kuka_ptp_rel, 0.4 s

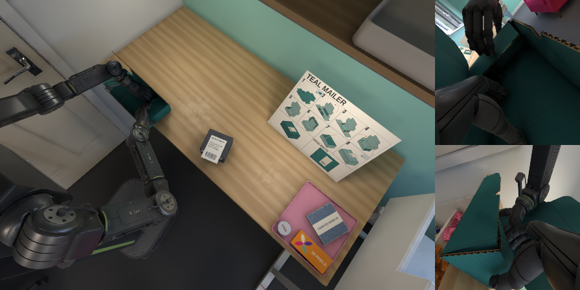R joints 25 22 -63 95 -13 -34 14, 505 30 864, 63 -1 -77, 40 86 32, 57, tips 13 5 104, 18 78 104, 4 71 105, -11 74 102, -23 76 92. L joints 44 16 -37 41 79 -70 -98, 572 145 812, 12 -6 -99, 5 100 -6, 81, tips 12 12 101, 18 -85 105, 3 -85 105, -11 -86 102, -24 -85 88. Torso joints 813. Base. Camera 273 -484 1736, 29 18 -94, 53 -85 1

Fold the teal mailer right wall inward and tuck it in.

R: PTP_REL {A1 1.01, A2 0.84, A3 -0.43, A4 2.20, A5 1.73, A6 -1.81, A7 -0.82}
R: GRIP(39.9)
R: SET_index({index_x -0.7, index_y -3.6, index_z 0.4})
R: SET_middle({middle_x -0.7, middle_y 2.3, middle_z -0.2})
L: PTP_REL {A1 -0.18, A2 0.16, A3 -0.01, A4 0.50, A5 -0.05, A6 -0.01, A7 0.26}
L: GRIP(69.3)
L: SET_index({index_x 0.0, index_y -1.1, index_z 0.5})
